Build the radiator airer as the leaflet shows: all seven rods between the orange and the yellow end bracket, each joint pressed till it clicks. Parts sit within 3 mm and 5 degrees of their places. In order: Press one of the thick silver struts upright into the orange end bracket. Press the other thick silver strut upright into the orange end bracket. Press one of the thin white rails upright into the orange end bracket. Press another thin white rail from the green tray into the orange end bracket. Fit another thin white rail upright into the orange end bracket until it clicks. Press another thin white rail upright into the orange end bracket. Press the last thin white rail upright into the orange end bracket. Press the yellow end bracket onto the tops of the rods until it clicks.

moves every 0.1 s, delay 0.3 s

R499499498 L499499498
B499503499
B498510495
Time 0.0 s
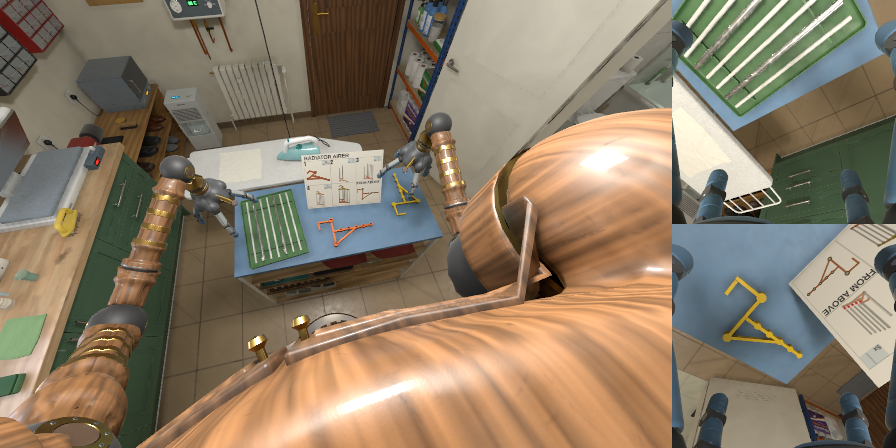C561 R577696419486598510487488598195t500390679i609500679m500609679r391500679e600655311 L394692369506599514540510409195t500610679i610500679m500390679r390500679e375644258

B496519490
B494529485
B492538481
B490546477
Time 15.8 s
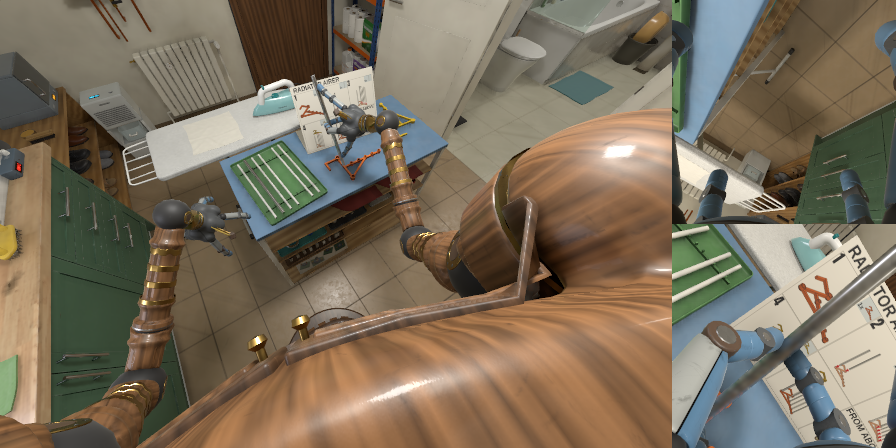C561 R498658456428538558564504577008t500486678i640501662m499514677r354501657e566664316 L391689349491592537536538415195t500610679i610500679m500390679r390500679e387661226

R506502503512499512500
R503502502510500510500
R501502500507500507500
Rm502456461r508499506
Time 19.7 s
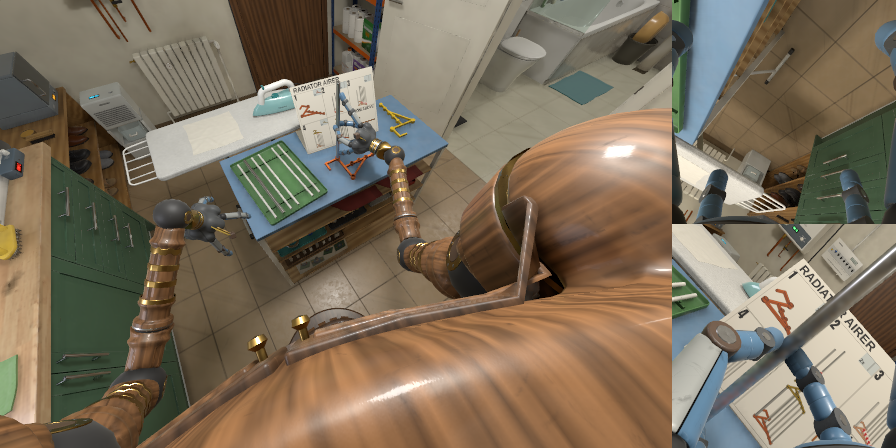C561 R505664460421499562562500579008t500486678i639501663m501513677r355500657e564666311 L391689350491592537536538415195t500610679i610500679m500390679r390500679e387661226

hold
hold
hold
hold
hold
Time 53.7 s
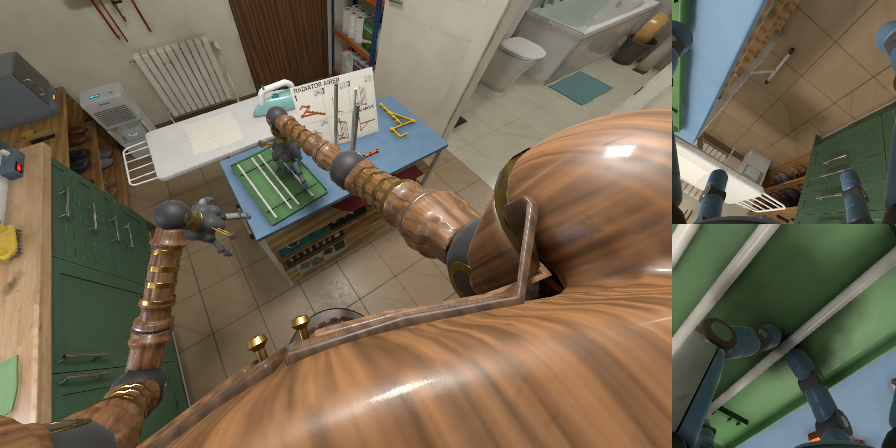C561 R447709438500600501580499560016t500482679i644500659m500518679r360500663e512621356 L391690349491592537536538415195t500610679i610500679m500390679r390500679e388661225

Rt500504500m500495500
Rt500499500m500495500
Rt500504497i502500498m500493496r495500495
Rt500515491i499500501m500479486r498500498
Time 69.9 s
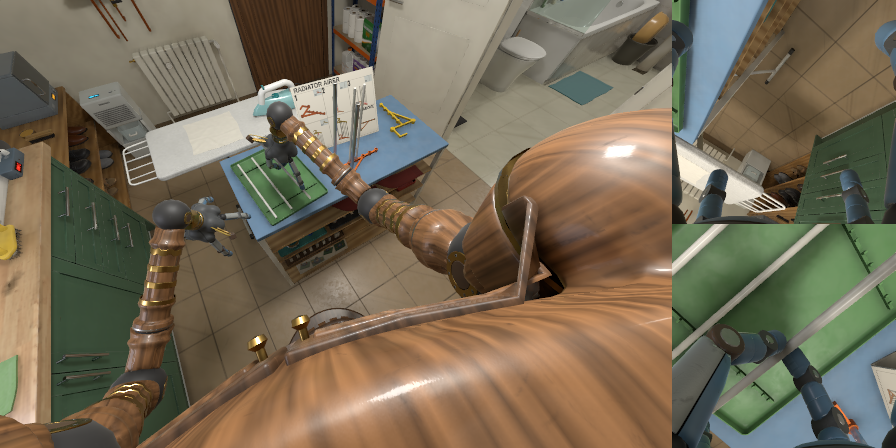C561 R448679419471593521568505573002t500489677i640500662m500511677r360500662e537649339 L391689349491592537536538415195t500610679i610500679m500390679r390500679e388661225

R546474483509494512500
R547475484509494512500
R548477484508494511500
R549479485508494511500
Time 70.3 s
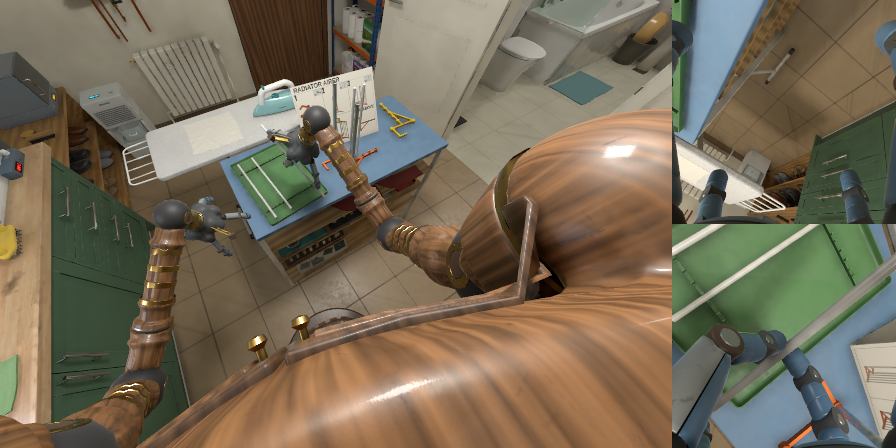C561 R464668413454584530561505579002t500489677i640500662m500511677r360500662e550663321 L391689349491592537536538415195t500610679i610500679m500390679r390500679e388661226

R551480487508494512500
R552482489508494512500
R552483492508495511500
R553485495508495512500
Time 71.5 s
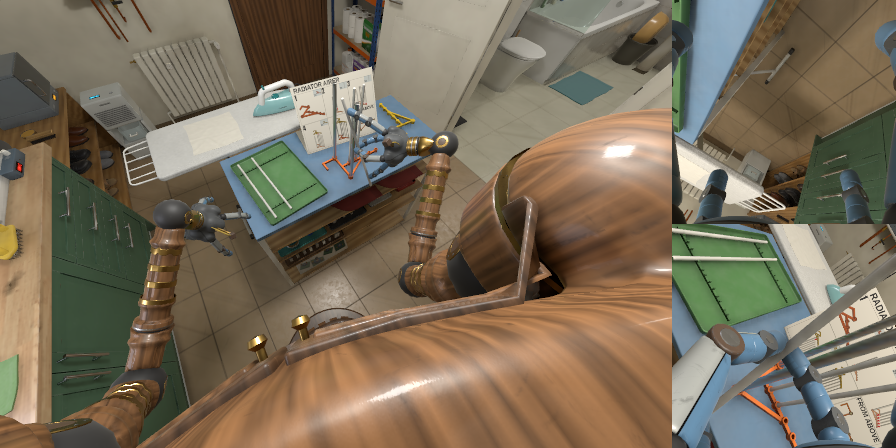C561 R529648412413533536538499593002t500489677i640500662m500511677r360500662e566671296 L391690350491592538536538415195t500610679i610500679m500390679r390500679e388661226

R520507547503498509500
R513508550503499508500
R505509551503499507500
R498510550502500506500
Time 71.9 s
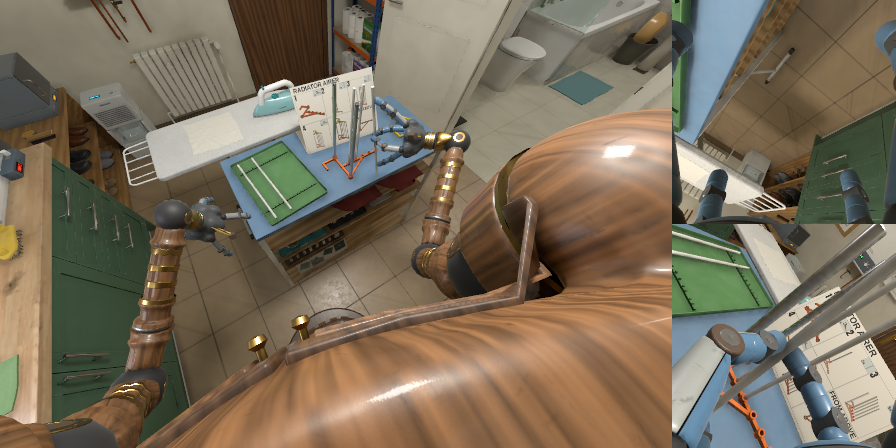C561 R541650431407515533533498594002t500489677i640500662m500511677r360500662e576664311 L391690350490592537536538415195t500610679i610500679m500390679r390500679e387661226

R492511547501500505500
R487511541500501504500
R483510530500501503500
R485508517
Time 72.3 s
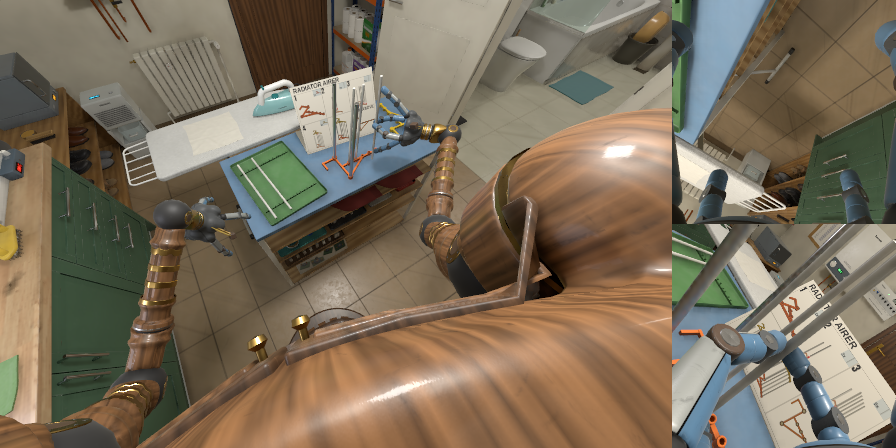C561 R542654453405503531531499595002t500489677i640500662m500511677r360500662e581652331 L391690349490592537536538415195t500610679i610500679m500390679r390500679e387661226

R491504506
hold
hold
hold
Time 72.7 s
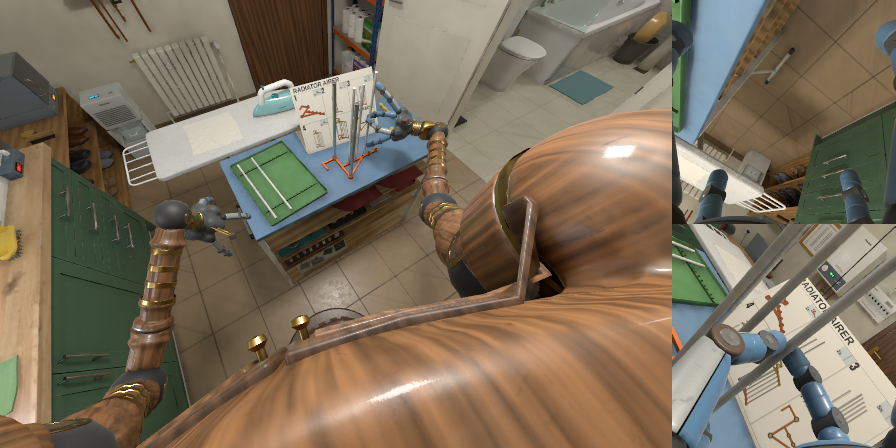C561 R538658462405500531531500595002t500489677i640500662m500511677r360500662e579645339 L391690349490592537536538415195t500610679i610500679m500390679r390500679e388661225

hold
hold
R498498498
R497498498
hold
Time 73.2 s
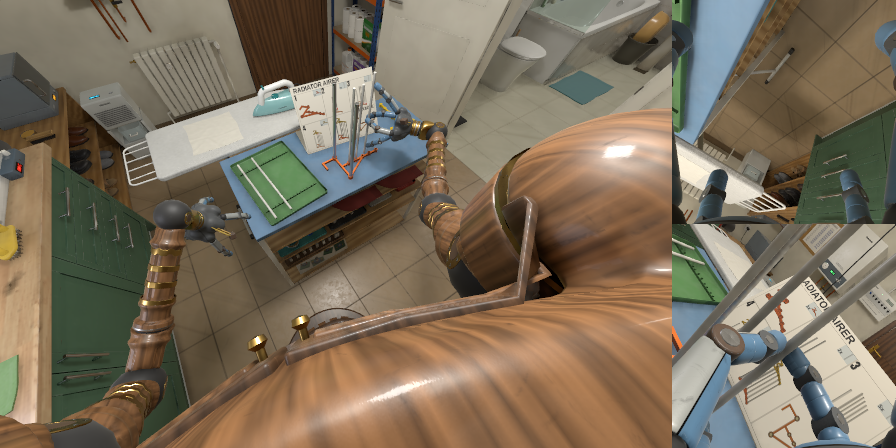C561 R537658463405501532532500595002t500489677i640500662m500511677r360500662e579646339 L391690349490592537536538415195t500610679i610500679m500390679r390500679e387661225

hold
Rm501456460
R499500499500500501500
R499502499
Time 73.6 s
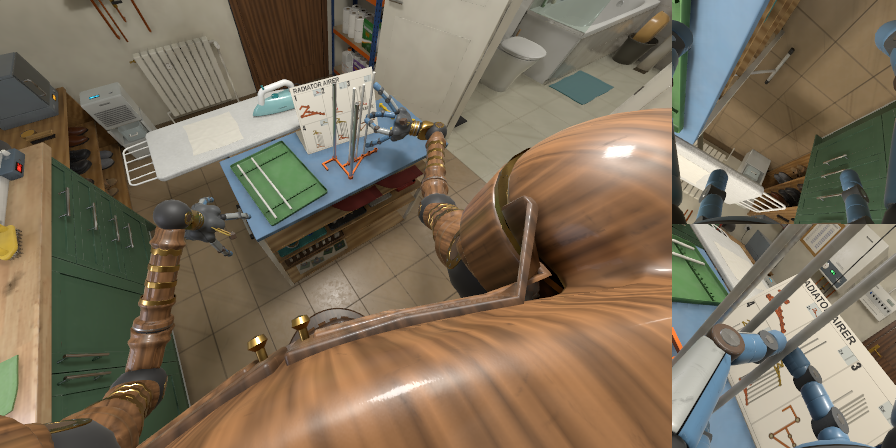C561 R537658462405501532532500595002t500489677i640500662m500511677r360500662e579646339 L391690349490592537536538415195t500610679i610500679m500390679r390500679e388661225

R499504499
R498504499
R498504498
R499504498
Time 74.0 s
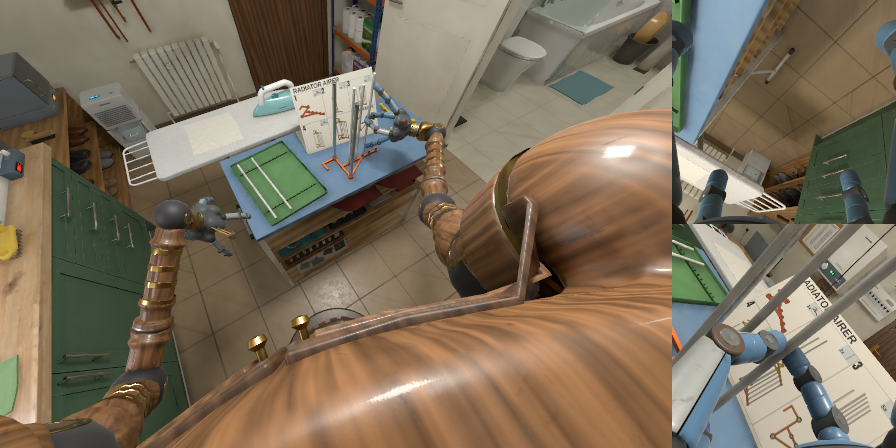C561 R537659463405500532532500595002t500489677i640500662m500511677r360500662e579646340 L391690349490592537536538415195t500610679i610500679m500390679r390500679e388661225

R500504498
R499504498
R499504498
R499505498
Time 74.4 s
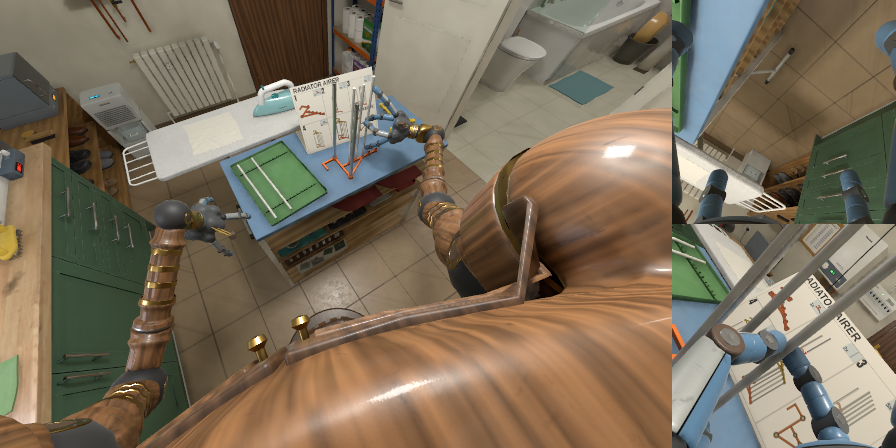C561 R536662463405500532532500595002t500489677i640500662m500511677r360500662e578645340 L391690349490592537536538415195t500610679i610500679m500390679r390500679e388661225

R499504499
R499504499
R500504498
R500504498
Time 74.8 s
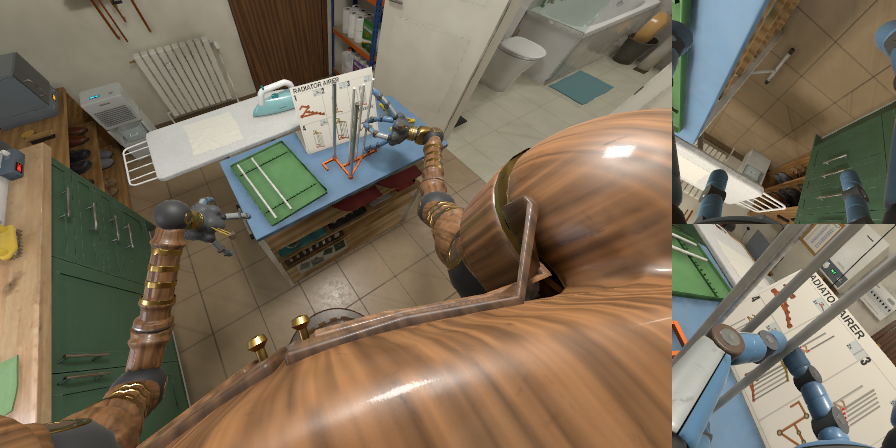C561 R536664463405500532532500595002t500489677i640500662m500511677r360500662e578645341 L391690349490592537536538415195t500610679i610500679m500390679r390500679e387661225

R500506498
R500507498
R499509498
R499511498
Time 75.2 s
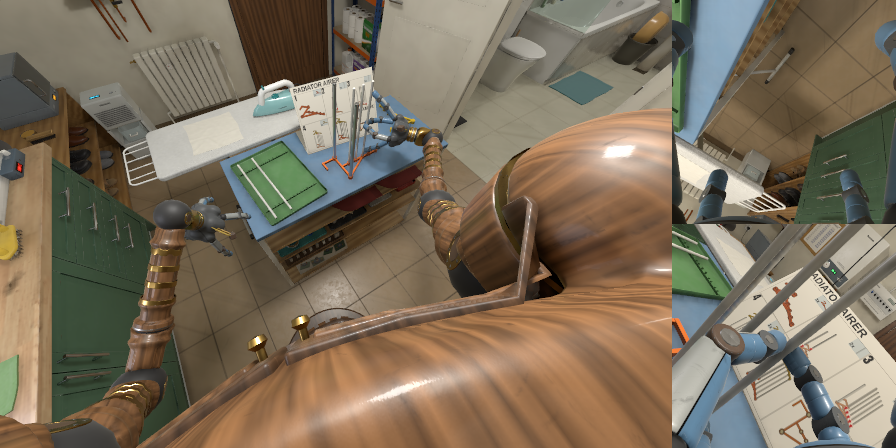C561 R536666463405500532532500595002t500489677i640500662m501511677r361500663e578644342 L391690350490592538536538415195t500610679i610500679m500390679r390500679e388661226

R499513498r508500506
R500499499
Rt500531475i492500506m495456460r508500505
hold
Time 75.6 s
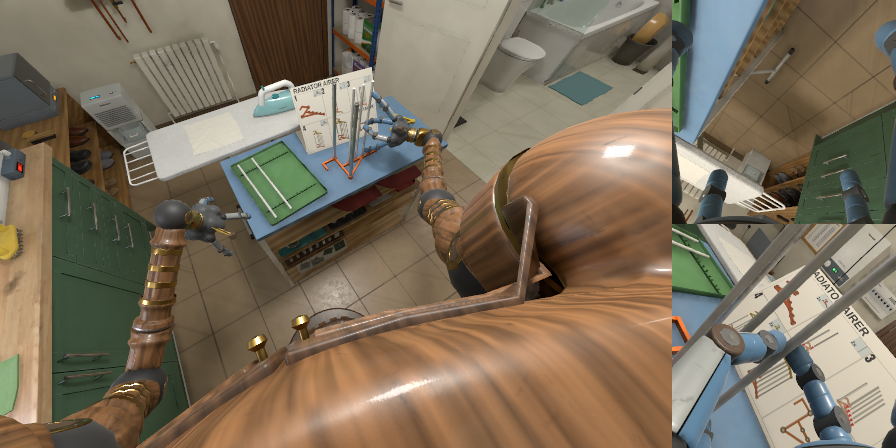C561 R536667464405501532532500595002t500489677i641500661m505511677r364500665e578644343 L391690350491592538536538415195t500610679i610500679m500390679r390500679e388661227

hold
hold
hold
hold
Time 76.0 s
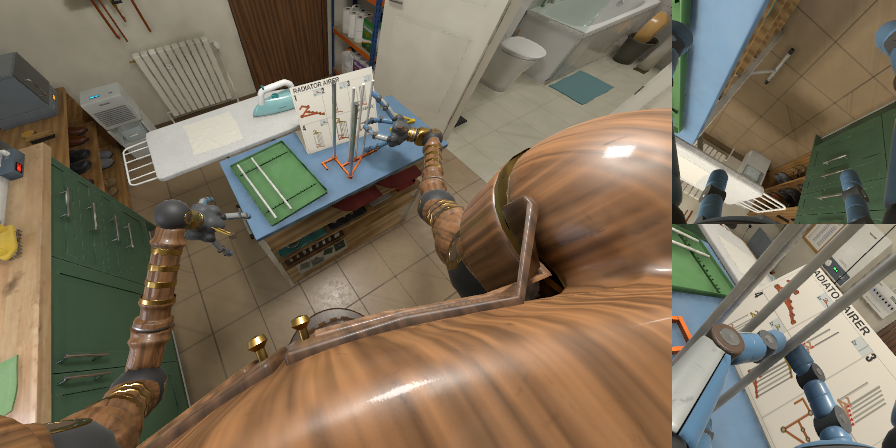C561 R536666463405501532532500595002t500489677i641499661m504511677r363500664e578644341 L391690349490592537536538415195t500610679i610500679m500390679r390500679e387661225

Rt500530477i495501504m497458463r506500504
Rt500515490i497500503m498477485r504500503
R499498497t500499500i499500500m500499500r500500501
Ri500500499m500501500r500500501
Rt500499499i500500499m500501499r501500500
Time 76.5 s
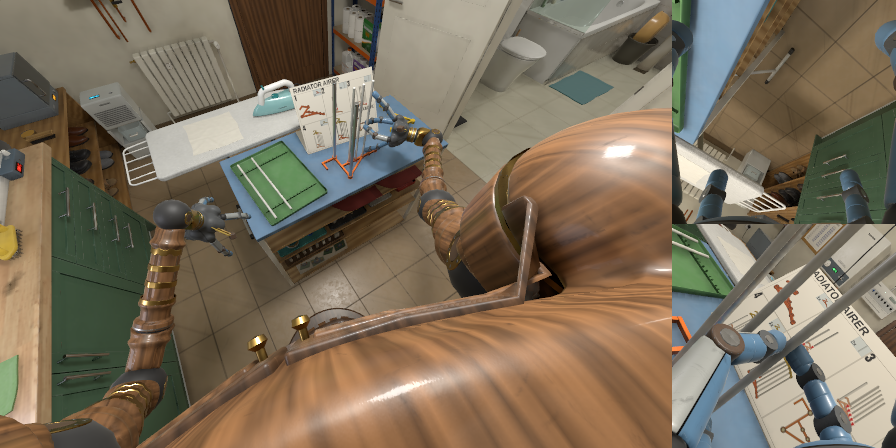C561 R536666463405501532532500595002t500489677i641499661m505511677r363501664e578644341 L391690349490592537536538415195t500610679i610500679m500390679r390500679e388661226

Rt500499499m500501499r499500499
Rt500498499m500501499
Rm500501499r501500501
Rr501500500
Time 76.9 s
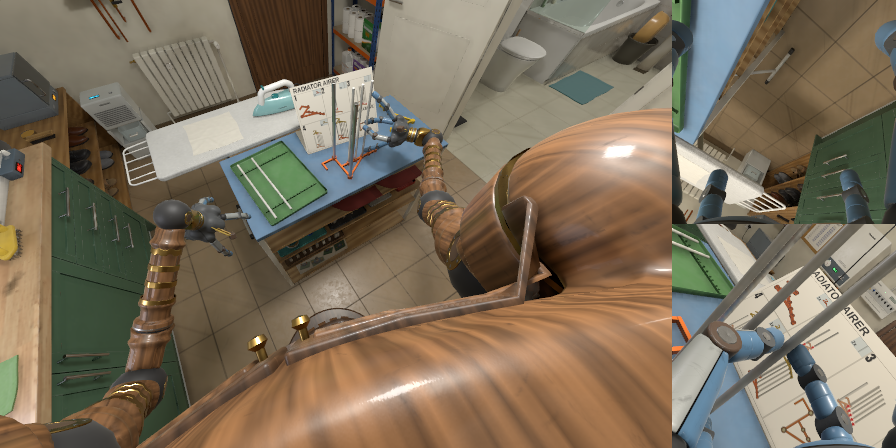C561 R536666463405501532532500595009t500486677i641499661m504514678r362501664e578645341 L391690349490592537536538415195t500610679i610500679m500390679r390500679e387661225

R508499496t500501500
R521499491t500501500r502500501
R527495480501499498500t500500501i502500499m499501501r498500499
R523491467501498495500t500498501i503500498m497502501r495500497
R513490459501497493500t500497501i503501498m497503501r494500496
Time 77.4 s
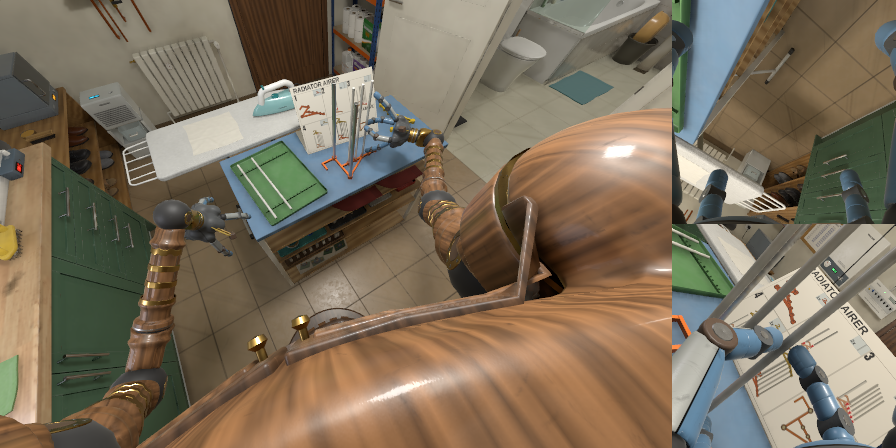C561 R541666461405500532532500595010t500485677i641499661m504515677r363501664e580645340 L391690349490592537536538415195t500610679i610500679m500390679r390500679e388661225

R499490456501497492500i503501498m497502501r495499496
R490492454500498492500
R482494452499499491500t500499501m499501501r498500498
R476494451498499491500
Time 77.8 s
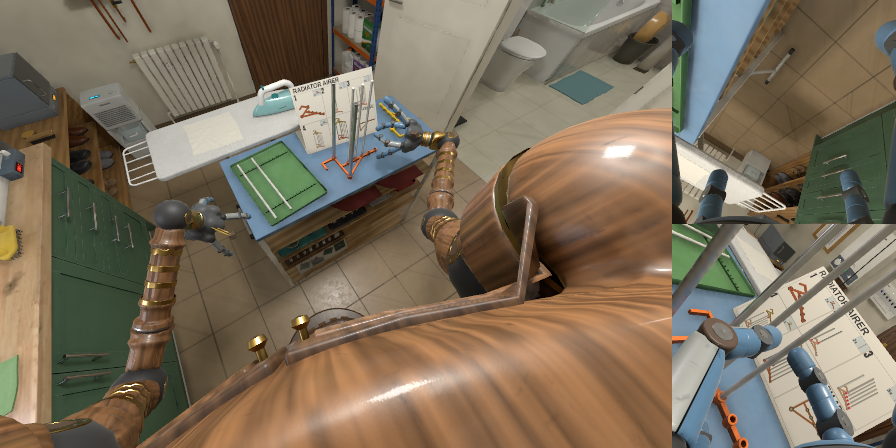C561 R547663445405510529529496596015t500483678i645500658m501517678r356500660e580655326 L391690349490592537536538415195t500610679i610500679m500390679r390500679e387661226

R471495452497500490500r499500499
R466496455496500489500
R460497460495501489500
R455500465494502488500
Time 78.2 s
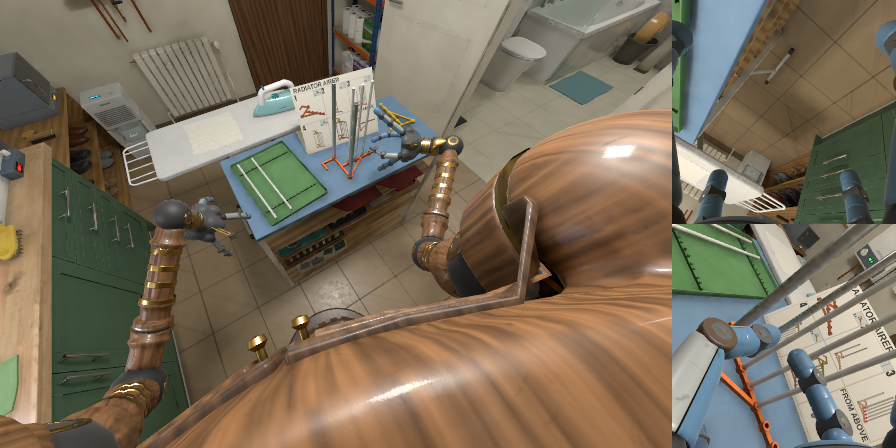C561 R538662425408525530529495595017t500482679i646500658m500518679r355500658e572667307 L391690350491592537536538415195t500610679i610500679m500390679r390500679e387661226

R451502472493503487500
R449503478492505487500
R447504485491505487500
R446506491491506486500
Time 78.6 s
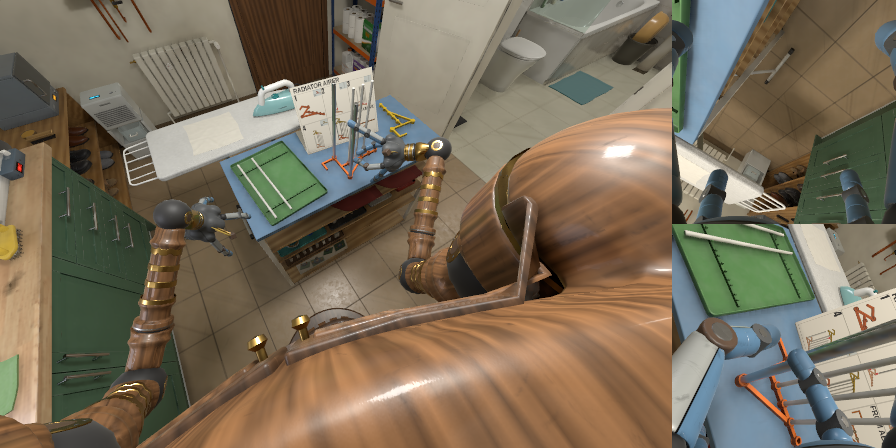C561 R519663410416545530533498594017t500482679i646500658m500518679r354500658e562672295 L391690350491592537536538415195t500610679i610500679m500390679r390500679e388661226

R446507496491507486500e495497514
R446508500491507487500
R448510504491507487500
R447511506492507487500
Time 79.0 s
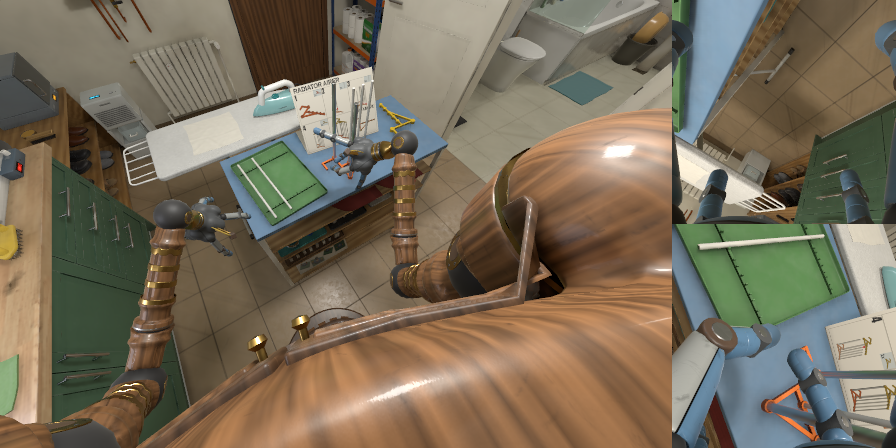C561 R496666406431566530542503591017t500482679i646500658m500518679r354500658e557672295 L391690350490592537536538415195t500610679i610500679m500390679r390500679e388661226

R447512509492508487500
R448513510491508488500
R449514511491508488500
R449515512491508488500
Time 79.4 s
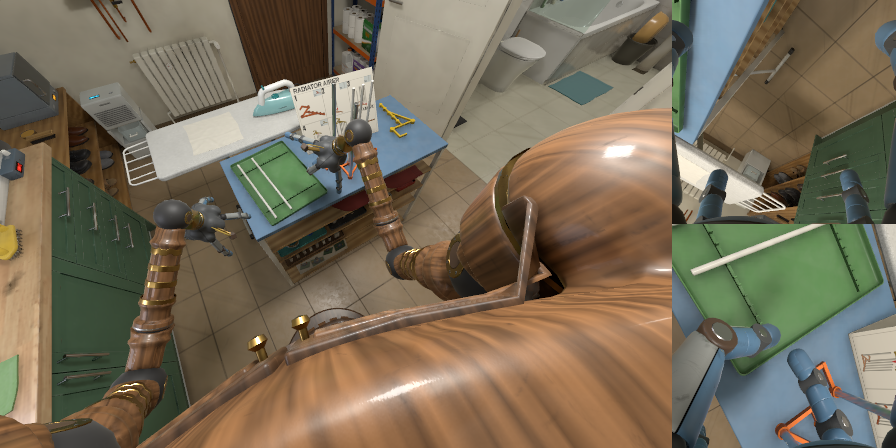C561 R473672409449582527553506584017t500482679i646500658m500518679r354500658e553667312 L391690350490592537536538415195t500610679i610500679m500390679r390500679e388661226

R449516512491508488500e467466550
R451518512491508488500
R456519512492508488500
R459519510492507489500
